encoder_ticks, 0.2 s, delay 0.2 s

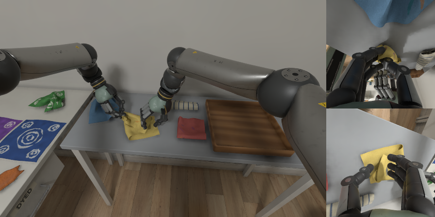R joints 97 2 -100 59 -67 27 46, 606 103 58, -9 39 -92, -27 88 40, 32, tips 0 -26 145, 23 24 146, 0 24 147, -23 24 147. L joints 108 27 -136 55 -56 63 -82, 648 247 62, -17 -47 -87, 88 -47 8, 0, tips 0 5 145, 23 1 144, 0 -11 150, -23 2 144. Torso joints 616. Base. Camera 141 9 551, 75 7 -66, 9 -100 0
3148,2068,910,2717,1285,2355,2572,32,0,-26,145,23,24,146,0,24,147,-23,24,147,3271,2351,504,2673,1405,2764,1111,0,0,5,145,23,1,144,0,-11,150,-23,2,144,616,0,0,2048

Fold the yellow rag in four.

3083,2135,986,2790,1335,2251,2714,32,0,-26,145,23,24,146,0,24,147,-23,24,147,3271,2351,504,2673,1405,2764,1111,0,0,-8,138,23,1,144,0,5,143,-23,2,143,616,0,0,2048
